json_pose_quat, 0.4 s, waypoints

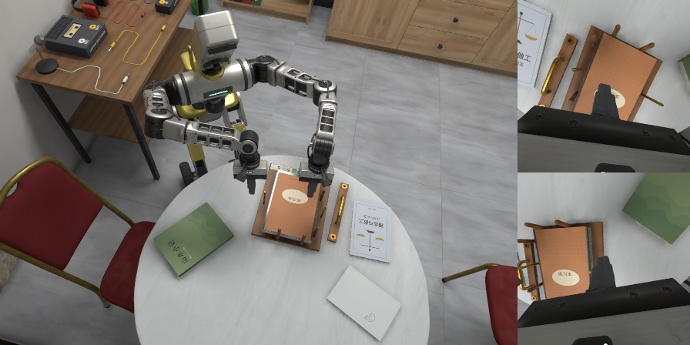R 523 -16 161, 32 -4 -95, -42 -90 -10, 0. L 607 174 159, 25 -16 -95, -43 -90 3, 0. Base. Camera 1066 -255 1269, -47 22 -86, 37 93 4
{"right": {"position": [0.523, -0.016, 0.161], "rotation": [0.015, -0.961, 0.223, -0.162], "gripper": 0.000}, "left": {"position": [0.607, 0.174, 0.159], "rotation": [0.050, 0.964, -0.218, 0.142], "gripper": 0.000}, "base": [0.000, 0.000, 0.000]}

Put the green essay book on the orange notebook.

{"right": {"position": [0.552, -0.159, 0.161], "rotation": [0.040, -0.964, 0.089, -0.249]}, "left": {"position": [0.573, 0.063, 0.158], "rotation": [0.030, 0.984, -0.078, 0.159]}}
